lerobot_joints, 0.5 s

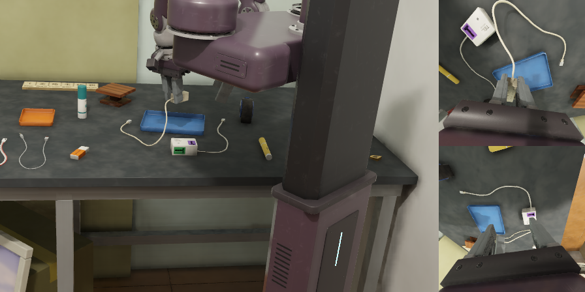R joints -17 14 68 116 1 -36 -33, 274 -127 163, 30 8 -95, -73 66 -17, 72. L joints -34 48 45 62 28 21 -75, 409 -91 113, -1 -20 -98, 99 12 -3, 21. Torso joints 878. Base. Camera -712 1005 630, 60 -70 -38, -73 -68 9
{"right_j1.pos": -16.7, "right_j2.pos": 14.1, "right_j3.pos": 67.6, "right_j4.pos": 115.9, "right_j5.pos": 0.7, "right_j6.pos": -35.9, "right_j7.pos": -33.4, "right_grip.pos": 76, "left_j1.pos": -34.0, "left_j2.pos": 48.2, "left_j3.pos": 45.0, "left_j4.pos": 61.6, "left_j5.pos": 27.9, "left_j6.pos": 21.1, "left_j7.pos": -74.8, "left_grip.pos": 22, "t1.pos": 878.2, "forward.pos": 0.0, "left.pos": 0.0, "turn_left.pos": 0.0}

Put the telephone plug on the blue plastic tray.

{"right_j1.pos": -16.9, "right_j2.pos": 14.2, "right_j3.pos": 67.7, "right_j4.pos": 115.8, "right_j5.pos": 0.7, "right_j6.pos": -36.0, "right_j7.pos": -33.3, "right_grip.pos": 76, "left_j1.pos": -37.1, "left_j2.pos": 65.8, "left_j3.pos": 33.7, "left_j4.pos": 50.6, "left_j5.pos": 24.1, "left_j6.pos": 19.1, "left_j7.pos": -55.1, "left_grip.pos": 0, "t1.pos": 878.1, "forward.pos": 0.1, "left.pos": 0.0, "turn_left.pos": 0.0}
